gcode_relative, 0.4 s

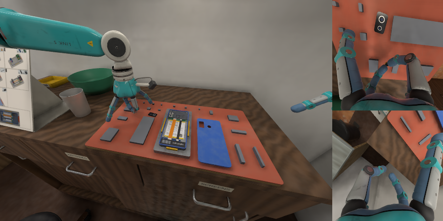R 401 -298 146, 1 0 -100, 100 2 1, 12, tips 0 -13 123, 96 0 108, 0 12 123, -96 0 109. L 460 219 39, 0 -1 -100, -60 -80 1, 6, tips 0 9 111, 84 0 117, 0 -10 111, -86 0 117. Base. Camera 161 19 292, 78 18 -60, 22 -98 0

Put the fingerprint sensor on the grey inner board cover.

T1 G91 G1 X0.0 Y0.0 Z0.0 A0.0 B0.0 C0.0 S12.0
T2 G91 G1 X5.6 Y-89.6 Z11.8 A0.1 B0.1 C-26.7 S0.0
T2 M100 (index) -4.6 0.0 2.3
T2 M100 (ring) 1.7 0.0 0.9
